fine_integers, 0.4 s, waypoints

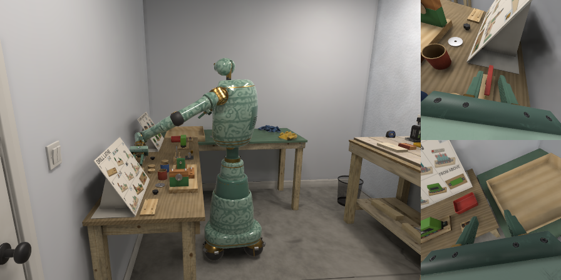R 441 -395 202, 75 16 -64, 21 -98 0, 58. L 403 654 79, -35 74 -57, 90 43 0, 34. Base. Camera -584 1955 619, 35 -90 -24, -93 -36 -1
44096,-39478,20215,-27513,-2874,-12855,5772,40336,65400,7928,-12066,-19066,-6304,3443,0,0,0

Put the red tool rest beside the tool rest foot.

44122,-39478,20189,-27512,-2874,-12849,5772,39743,66441,4737,-12052,-19023,-6513,2843,4,-2,-6
